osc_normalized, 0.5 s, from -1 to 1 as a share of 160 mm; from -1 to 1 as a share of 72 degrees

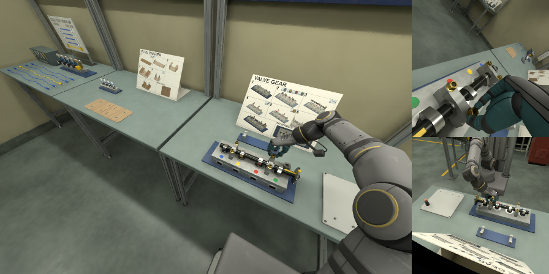R 480 140 109, 0 0 -100, -18 98 0, 5, tips 13 27 105, 13 53 105, 6 36 62. Base. Camera 11 199 596, 61 34 -71, 49 -87 0

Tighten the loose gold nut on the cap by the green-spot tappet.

[0.003, -0.003, 0.004, -0.003, -0.002, -0.023, 1.00, 0.006, 0.070, -0.024, 0.014, -0.065, -0.024, 0.000, 0.000, -0.020, 0.000, 0.000, 0.000]
